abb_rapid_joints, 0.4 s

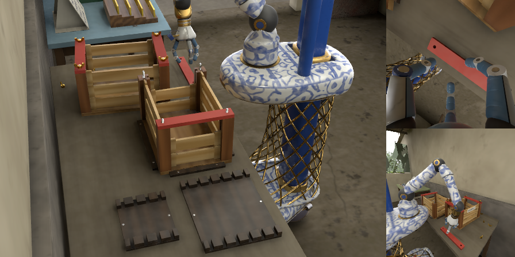R joints 35 42 -25 116 36 49 2, 288 -259 863, -1 33 -95, 2 -94 -33, 65, tips 0 -41 147, 35 20 146, -35 21 147. Torso joints 578. Base. Camera 805 1665 1953, -22 -77 -59, -96 27 0
MoveAbsJ [35.2,42.0,-25.1,115.7,36.0,48.8,2.3], vmax, fine, tool0;
g_MoveTo 65.5;
Set_thumb [0.0,-40.7,146.7];
Set_index [35.0,20.3,146.5];
Set_middle [-35.5,20.8,146.6];
Set_torso [578.3];
Set_base [0.0,0.0,0.0];

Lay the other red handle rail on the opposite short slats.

MoveAbsJ [36.2,43.0,-24.6,115.6,37.4,47.2,1.5], vmax, fine, tool0;
g_MoveTo 65.7;
Set_thumb [0.0,-40.0,146.7];
Set_index [35.1,20.4,146.5];
Set_middle [-35.8,20.9,146.6];
